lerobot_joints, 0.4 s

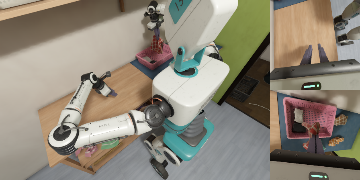R joints 123 35 -114 64 -82 104 26, 558 -378 265, 2 -30 -95, -9 -95 30, 3. L joints 123 69 -120 116 116 -64 -54, 423 218 141, 11 -43 -89, -99 3 -14, 24. Torso joints 301. Base. Camera -118 419 773, 54 -38 -75, -66 -75 -9
{"right_j1.pos": 122.6, "right_j2.pos": 35.4, "right_j3.pos": -114.1, "right_j4.pos": 63.6, "right_j5.pos": -81.9, "right_j6.pos": 104.0, "right_j7.pos": 25.9, "right_grip.pos": 2, "left_j1.pos": 123.1, "left_j2.pos": 68.6, "left_j3.pos": -119.8, "left_j4.pos": 116.0, "left_j5.pos": 115.9, "left_j6.pos": -64.0, "left_j7.pos": -53.6, "left_grip.pos": 19, "t1.pos": 301.0, "forward.pos": 0.0, "left.pos": 0.0, "turn_left.pos": 0.0}

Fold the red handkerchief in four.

{"right_j1.pos": 122.5, "right_j2.pos": 39.2, "right_j3.pos": -117.3, "right_j4.pos": 59.7, "right_j5.pos": -89.5, "right_j6.pos": 101.7, "right_j7.pos": 15.9, "right_grip.pos": 0, "left_j1.pos": 123.1, "left_j2.pos": 68.6, "left_j3.pos": -119.8, "left_j4.pos": 116.0, "left_j5.pos": 115.9, "left_j6.pos": -64.0, "left_j7.pos": -53.6, "left_grip.pos": 19, "t1.pos": 301.0, "forward.pos": 0.0, "left.pos": 0.0, "turn_left.pos": 0.0}
